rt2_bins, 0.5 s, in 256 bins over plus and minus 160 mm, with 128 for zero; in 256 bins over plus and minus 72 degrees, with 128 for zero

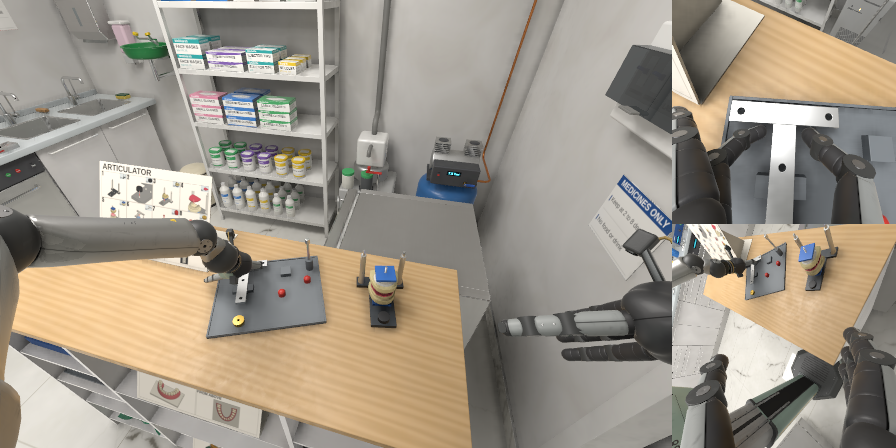R 393 -185 365, 20 64 -74, 42 -74 -52, 126, tips 0 -75 145, 23 74 147, 0 74 147, -23 74 147. L 653 440 39, 54 22 -81, 38 -93 0, 40, tips 0 30 145, 23 -100 131, 0 -28 146, -23 -103 129. Base. Camera 138 21 695, 76 19 -62, 24 -97 0

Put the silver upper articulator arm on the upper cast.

0 128 128 128 128 128 128 0 128 128 128 128 128 128 128 128 128 128 128 128 128 128 124 128 128 128 215 128 122 127 128 128 128 128 137 126 128 130 129 128 128 128
